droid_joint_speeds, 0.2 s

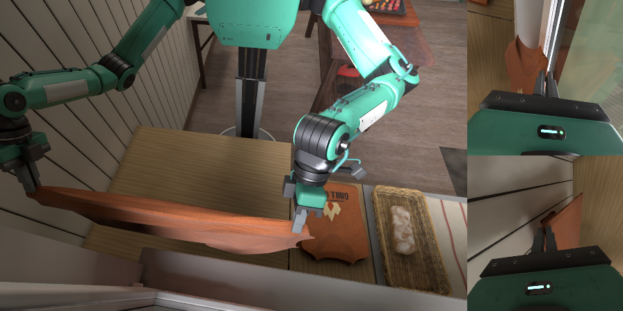R joints 65 26 -13 62 29 -91 88, 841 -443 1365, 54 0 -84, -84 -1 -54, 6. L joints 82 26 -67 70 55 -80 -50, 839 188 1365, 55 0 -84, 84 0 55, 4. Torso joints 930. Base. Camera 980 77 1871, -50 -9 -86, -16 99 -1

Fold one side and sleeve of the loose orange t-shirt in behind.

[-0.12, 0.06, 0.02, 0.17, 0.07, 0.00, 0.05, 0.97, -0.05, 0.06, -0.01, 0.12, -0.02, 0.00, 0.06, 0.97, -0.001, 0.000, 0.000, 0.00]
